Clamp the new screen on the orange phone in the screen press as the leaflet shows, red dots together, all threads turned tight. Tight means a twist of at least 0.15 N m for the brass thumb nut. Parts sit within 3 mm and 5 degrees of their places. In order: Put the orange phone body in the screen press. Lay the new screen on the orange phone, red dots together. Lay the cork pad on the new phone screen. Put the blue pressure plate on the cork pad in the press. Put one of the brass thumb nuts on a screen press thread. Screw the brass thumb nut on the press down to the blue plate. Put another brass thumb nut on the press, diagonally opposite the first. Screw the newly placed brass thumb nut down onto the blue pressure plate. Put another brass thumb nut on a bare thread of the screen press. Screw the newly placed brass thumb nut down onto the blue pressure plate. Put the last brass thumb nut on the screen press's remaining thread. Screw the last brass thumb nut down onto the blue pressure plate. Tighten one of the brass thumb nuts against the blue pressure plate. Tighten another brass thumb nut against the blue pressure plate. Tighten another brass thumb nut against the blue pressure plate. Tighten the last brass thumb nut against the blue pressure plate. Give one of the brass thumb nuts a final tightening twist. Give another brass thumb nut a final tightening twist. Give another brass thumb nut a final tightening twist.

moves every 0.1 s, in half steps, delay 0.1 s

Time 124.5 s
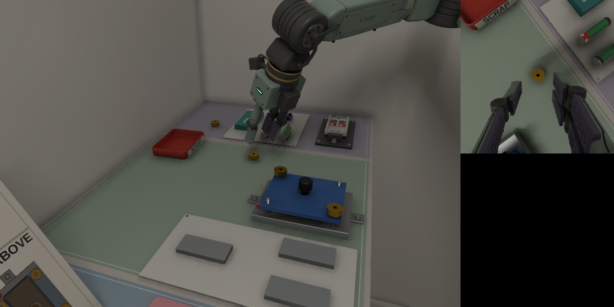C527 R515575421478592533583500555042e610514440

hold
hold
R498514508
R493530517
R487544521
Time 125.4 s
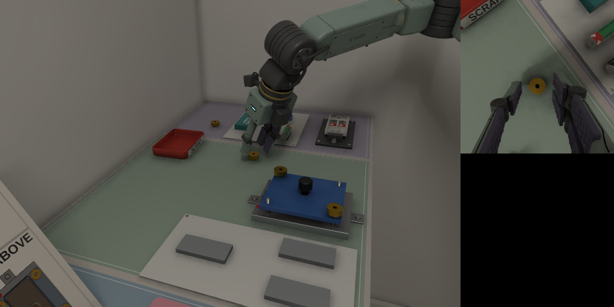C527 R512586426478592533584500555042e608520441

R498506501
hold
hold
R502500501502500501474
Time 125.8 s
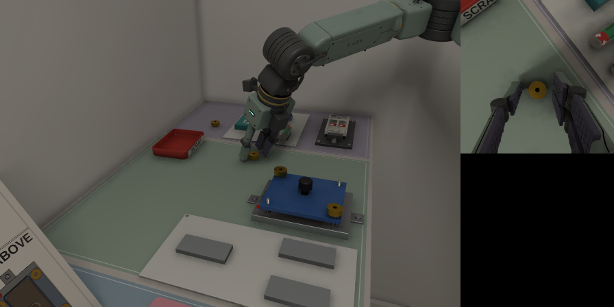C527 R512588426478592533583500555042e608521441

hold
hold
hold
hold
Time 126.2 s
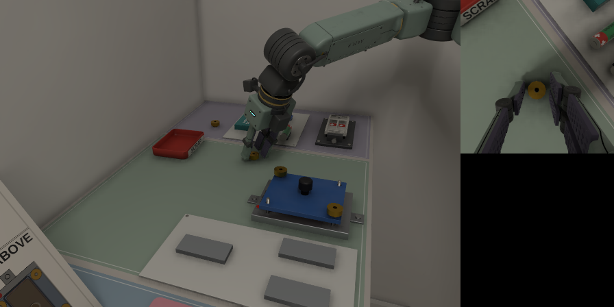C527 R512588427478591534583500555030e608521441

hold
hold
hold
R500500500500500500490
hold
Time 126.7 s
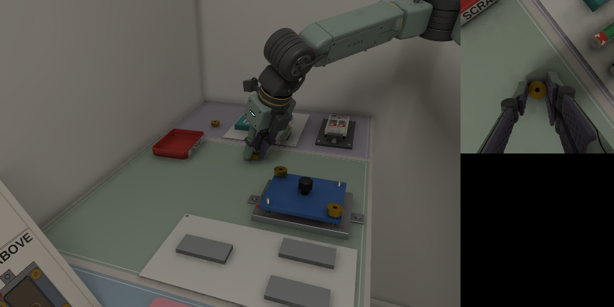C527 R512588427478591534583500555024e608521441

hold
hold
hold
R500476500
R500448500
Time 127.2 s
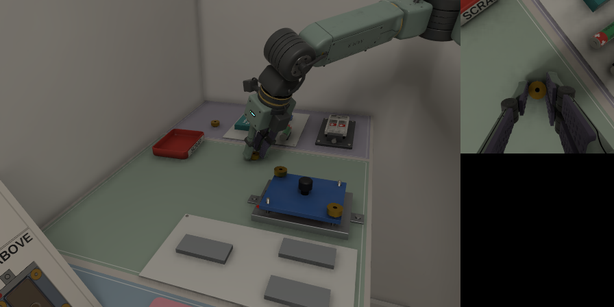C527 R512587426478591534583500555024e608520441

R501420496
R502410486
R511428455
R524462426500498500500
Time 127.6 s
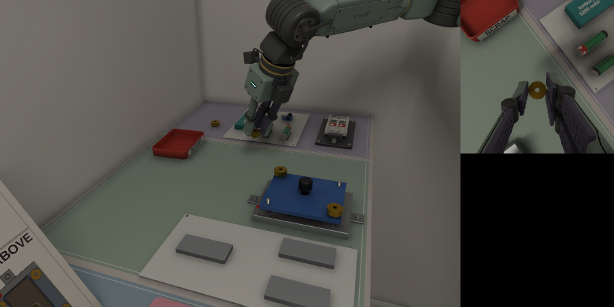C527 R512571424478591534584500555024e609513439

R543486413500496500500
R559498415e505508506
R570500419498498499500e507526512
R574502426e510514509
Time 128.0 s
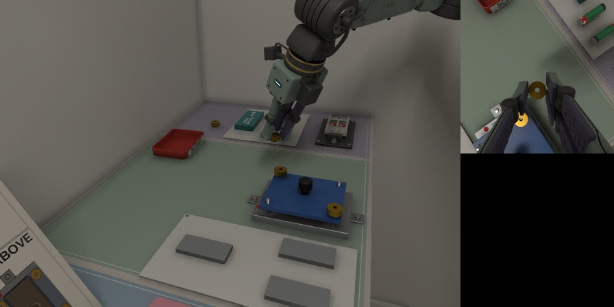C527 R524568404476591534582500557024e610511439

R578502427499498498500e512496503
R579502430e510490501
R580510436
R571518442
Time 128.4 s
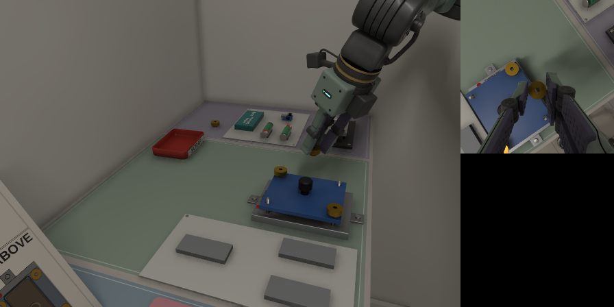C527 R541569389476591533582500558024e612510439

R550532458
R523540480
R508530494498498499500
R502512499500498500500
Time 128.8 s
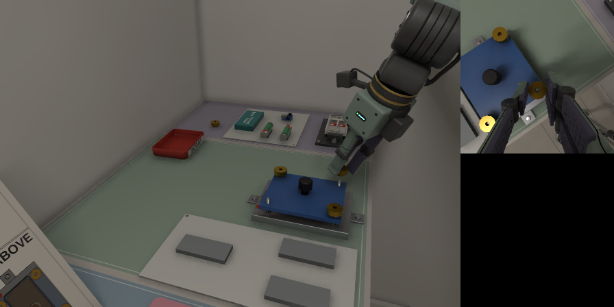C527 R548575384477591533582500558024e611510439

hold
hold
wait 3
R500502500
R500506500
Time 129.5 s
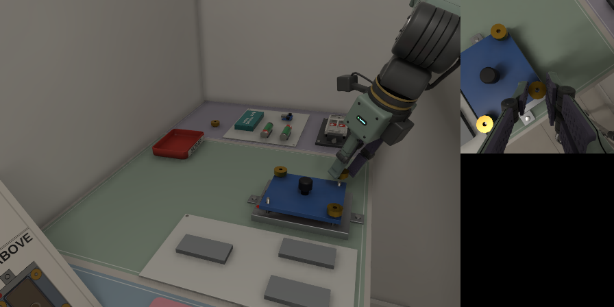C527 R548575384476591533581500558024e611511439

R500508500
R500508500
R500508500
R500508500
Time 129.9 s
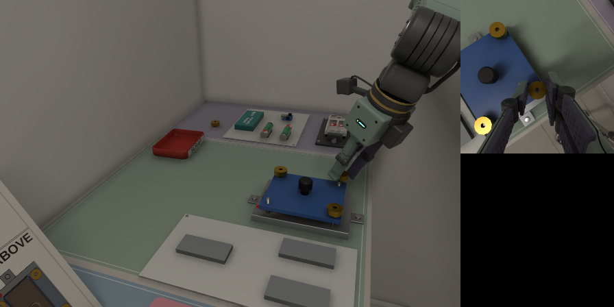C527 R548577384476591533581500558024e611512439

R500508500
R500506500
R500504500
R500500500
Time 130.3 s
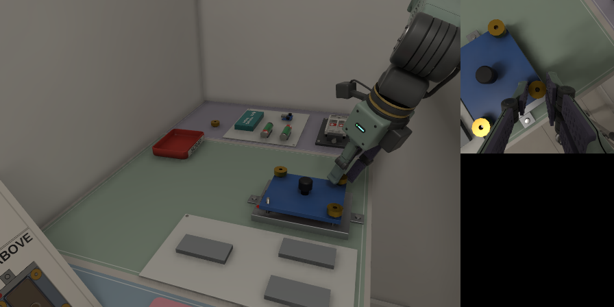C527 R548578384476591533581500558023e610512439

hold
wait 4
R500500500500500500510
hold
hold
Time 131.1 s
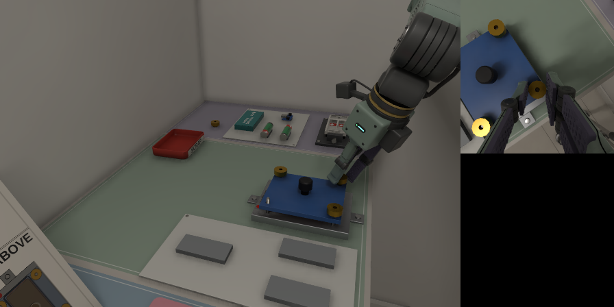C527 R548578384476591533581500558026e610512439

hold
R500500500495498496500
R499502502489492488500
R499504502482488482500
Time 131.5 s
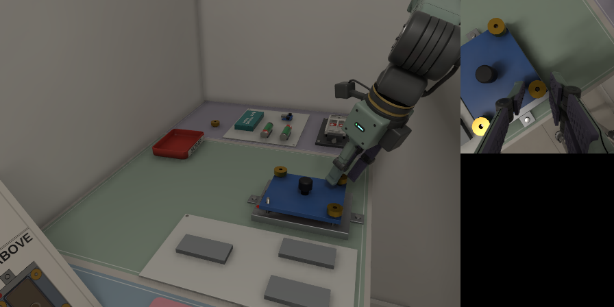C527 R548578384479593529580499560033e612514440

R499504502479486479500
R498506501477486481500
R498506501478486481500
R499504502478486481500
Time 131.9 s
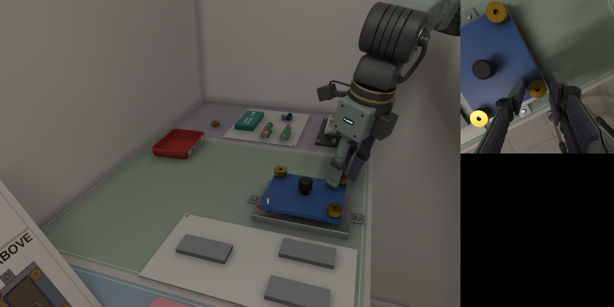C527 R547579384490598514574498568033e614519443

R499504502478486483500
R499502502483462487500
R500502500494420492500
R500500500501392498500
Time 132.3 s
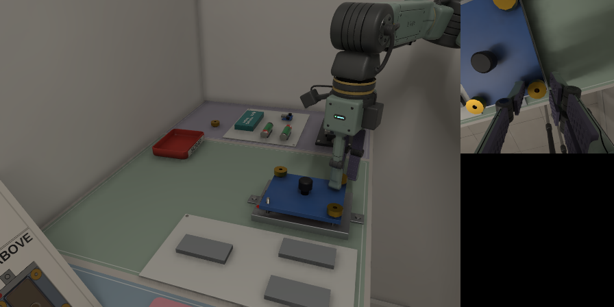C527 R547580385500600500556500583033e615526445

R500500500500378500500
R500500500500376500500e493534502
R500500500500376500500
R500500500500376500500e502496501
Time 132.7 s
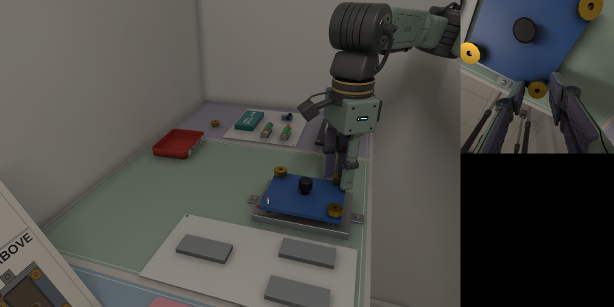C527 R547580384500600500462500592033e613533445

R500500500500376500500
R500500500500378500500
R500502500500378500500e500502500
R500500500500376500500e504480499
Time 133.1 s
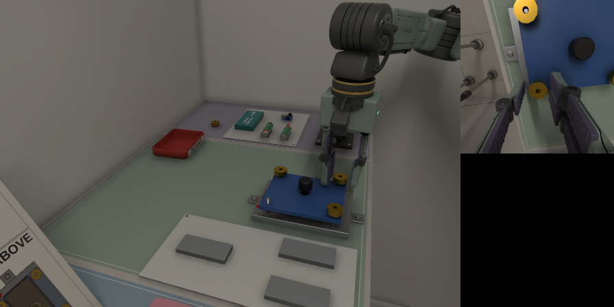C527 R547580384500600500407500537033e613533445

R500498500500380500500
R500500500500378500500
R500502500500380500500e501510502
R500500500500376500500e506488502
